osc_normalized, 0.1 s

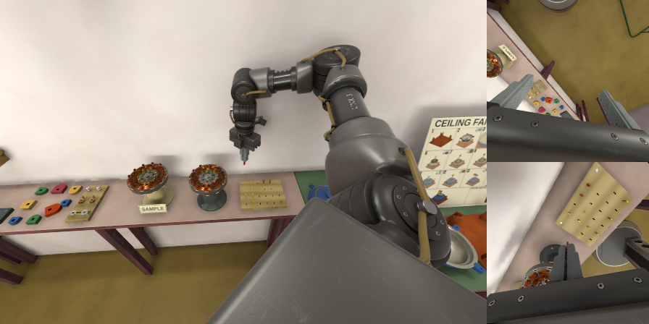R 487 -462 199, 0 0 -100, -99 -10 0, 2. L 583 246 498, 0 0 -100, 0 100 0, 110. Base. Head -46 43. Camera 108 -60 692, 51 -53 -68, -72 -69 0

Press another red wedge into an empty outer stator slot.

[0.076, 0.061, 0.030, 0.000, 0.000, -0.124, 1.00, 0.000, 0.000, 0.000, 0.000, 0.000, 0.000, -1.00, 0.000, 0.000, 0.000, 0.000, 0.000]
